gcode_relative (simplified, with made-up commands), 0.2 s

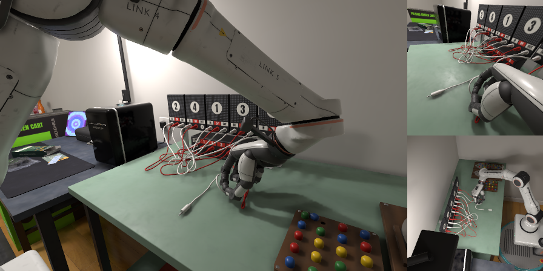R 537 -152 791, -31 31 -90, 70 71 0, 0, tips 26 59 155, 29 76 157, 9 64 89, -15 61 79, -31 59 72. Base. Camera 131 -386 1097, 77 58 -28, 59 -81 -6

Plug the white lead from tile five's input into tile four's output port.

G91 G1 X3.1 Y-0.5 Z0.7 A-0.1 B0.2 C2.3 S0.3
M100 (thumb) 0.2 1.6 -0.6
M100 (index) 0.0 -1.1 -0.6
